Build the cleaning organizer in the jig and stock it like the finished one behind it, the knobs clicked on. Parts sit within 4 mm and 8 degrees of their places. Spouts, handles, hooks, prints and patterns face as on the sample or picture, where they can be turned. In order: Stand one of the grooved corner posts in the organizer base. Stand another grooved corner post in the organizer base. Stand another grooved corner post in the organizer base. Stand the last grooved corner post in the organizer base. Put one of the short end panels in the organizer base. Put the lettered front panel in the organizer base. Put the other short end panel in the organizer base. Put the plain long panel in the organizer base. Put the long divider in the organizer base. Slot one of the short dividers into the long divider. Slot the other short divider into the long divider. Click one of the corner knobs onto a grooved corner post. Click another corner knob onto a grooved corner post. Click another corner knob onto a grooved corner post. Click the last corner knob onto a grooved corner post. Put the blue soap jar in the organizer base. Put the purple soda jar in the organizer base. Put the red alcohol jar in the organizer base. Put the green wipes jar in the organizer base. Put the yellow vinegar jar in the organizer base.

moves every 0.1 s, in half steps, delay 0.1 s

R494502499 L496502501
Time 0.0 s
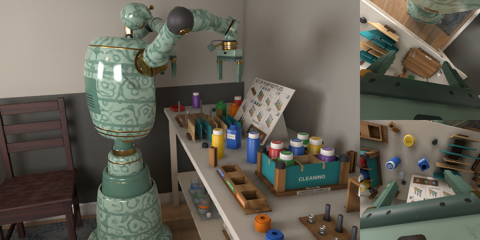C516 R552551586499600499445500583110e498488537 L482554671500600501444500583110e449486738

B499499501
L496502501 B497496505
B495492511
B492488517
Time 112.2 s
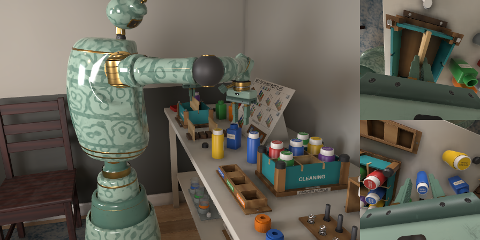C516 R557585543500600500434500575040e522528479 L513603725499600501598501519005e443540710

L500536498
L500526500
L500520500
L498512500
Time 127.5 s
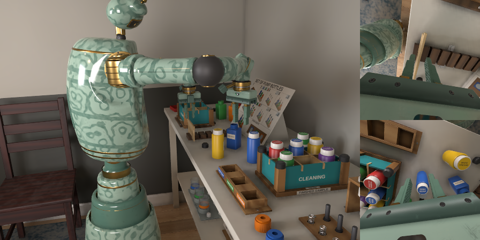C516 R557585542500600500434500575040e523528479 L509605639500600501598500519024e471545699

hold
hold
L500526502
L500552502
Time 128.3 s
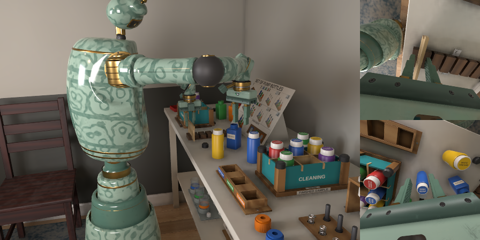C516 R557585543500600500434500575040e523528479 L509616639500600501598500519024e470551698

hold
L500500500498500500476
hold
hold
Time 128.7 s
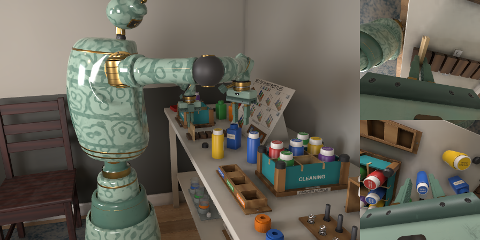C516 R557585543500600500434500575040e523528479 L509617639499600500598500519005e469551698

hold
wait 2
L500478500
L500450500
L500416502500498500500
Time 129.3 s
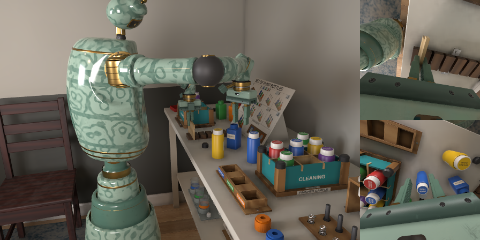C516 R557585543500600500434500575040e523528479 L509613639500600500598500519005e469550698

L499390508502494500500
L499386536502480502500
L498400568500464502500
L499438603500444500500
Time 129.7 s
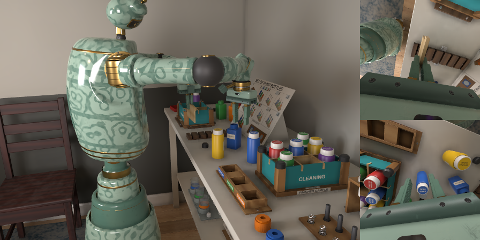C516 R557585542500600500434500575040e523528479 L509591644500600501596500529005e469538701

L500478625500430500500
L500502637500424500500
L502508638500424500500
L502510638502424500500
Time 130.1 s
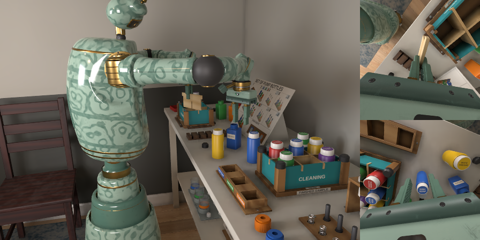C516 R557585543500600500434500575040e522528479 L509586670500600500570500571005e451532709

L502512640502422500500
L500512637502424500500
L501512635502426500500
L501510621502432500500
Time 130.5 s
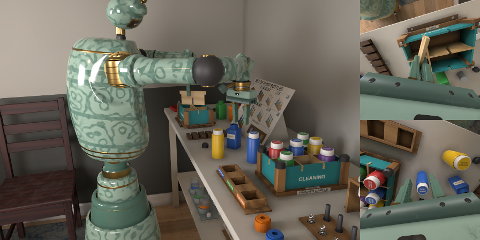C516 R557585543500600500434500575040e522528479 L508588699499600500522501598005e439531712

L501508603502442498500
L501506575502458498500
L501506549502474500500
L501504522502488500500
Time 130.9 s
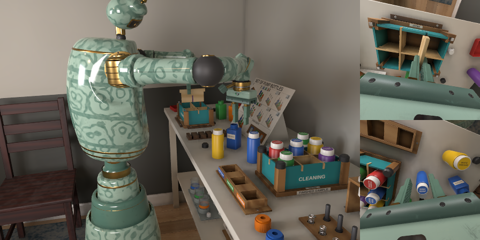C516 R557585543500600500434500575040e522528479 L508589717499600500486500599005e437531712

hold
hold
L500516502
L500532502
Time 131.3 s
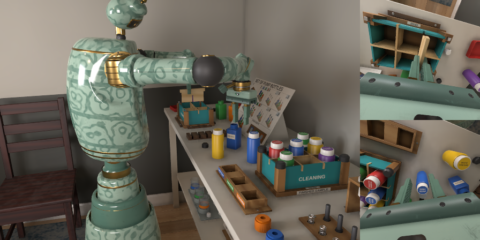C516 R557585543500600500434500575040e523528479 L508590720499600501481499598005e437531712

L500534500
L500526500
L498514500
hold
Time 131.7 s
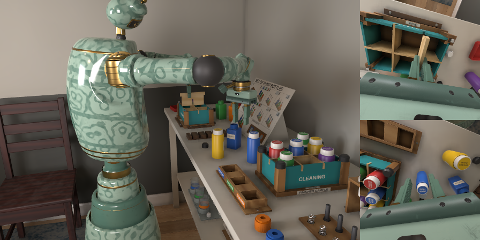C516 R557585543500600500434500575040e523528479 L509595721499600501481499598005e438533712

hold
hold
L500518498
L500536498
L498542498
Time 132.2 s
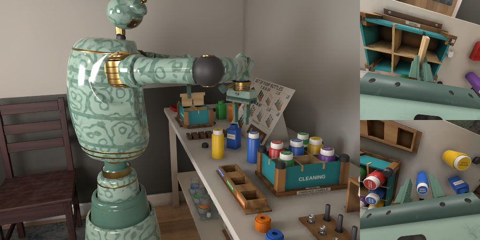C516 R557585543500600500434500575040e523528479 L508596721499600501481499598005e438533712

L498536500
L500528500
L500522500
hold
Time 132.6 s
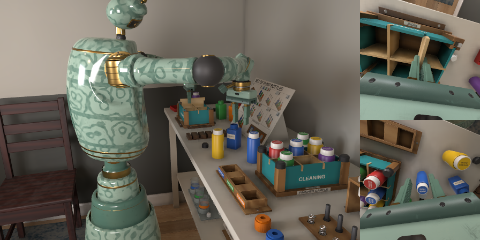C516 R557585543500600500434500575040e523528479 L508604720499600501481499598005e439535711

L498504500
hold
hold
L500512500
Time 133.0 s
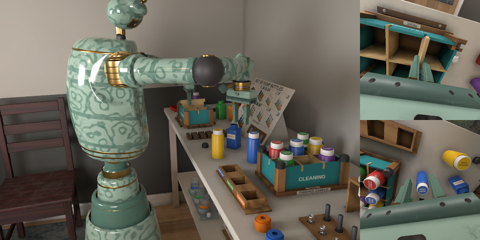C516 R557585543500600500434500575040e523528479 L508606720499600501481499598005e439535711

L500524500
L498526500
L498522500
hold
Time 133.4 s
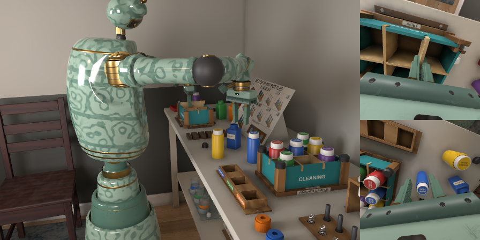C516 R557585543500600500434500575040e523528479 L508609720499600501481499598005e440536711

hold
L500502500
hold
hold
L500510498
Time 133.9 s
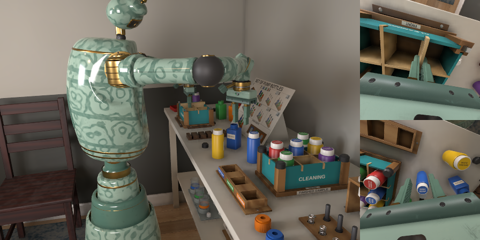C516 R557585543500600500434500575040e523528479 L508611720499600501481499598005e440537711

L500518498
L500520500
L500516500
Le502492500
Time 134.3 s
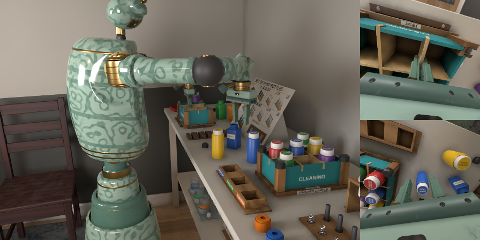C516 R557585543500600500434500575040e523528479 L508614720499600501481499598005e441538711

L498504500
hold
hold
L498504500502500500515
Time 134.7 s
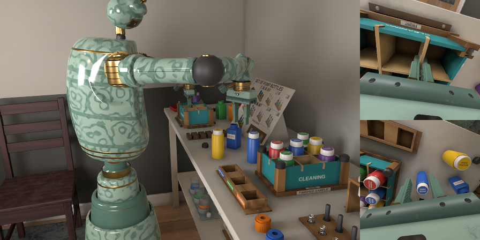C516 R557585542500600500434500575040e522527479 L508614720499600501481499598005e441537711

hold
L500502500
hold
L500490500
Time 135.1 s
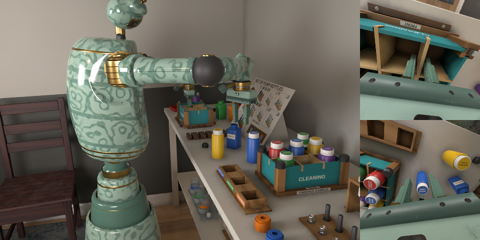C516 R557585543500600500434500575040e522527479 L508614720499600502481498598020e441537711

L500470500
L499442496
L500414488
L504416460500504500500
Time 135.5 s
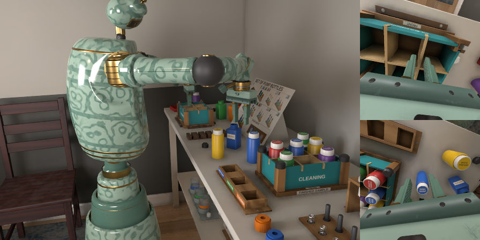C516 R557585543500600500434500575040e522527479 L508605720499600502481498598020e440535711

L510446421500508500500
L514484391500510502500
L516510377498510502500
L514526375498510500534
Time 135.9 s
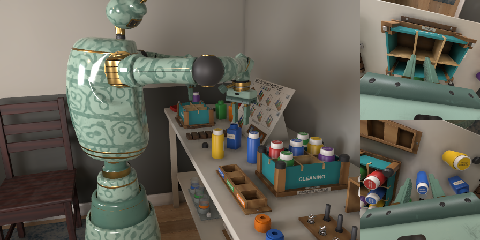C516 R557585543500600500434500575040e522527479 L511596702499600502487498599020e440533711

L514532375498510500500
L514532375498510500500e563508483
L514530375498510500500
L514528375500512500500
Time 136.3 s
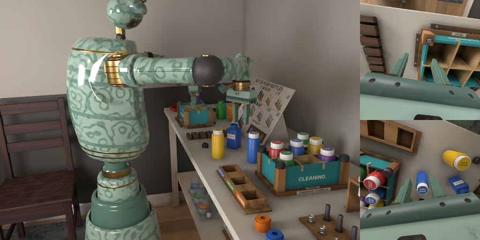C516 R557585543500600500434500575040e522527479 L515602676500600502494498600054e451535709

L514530375500512500500
L514530375498510500500
L514530377498510500500
L514530377498510500500
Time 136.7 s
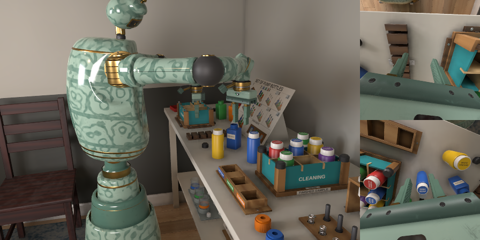C516 R557585543500600500434500575040e522527479 L518608650500600502502498600054e468540702

L514530377498510500500
L514530377498510500500
L514528377498510500500
L513526385498510500500
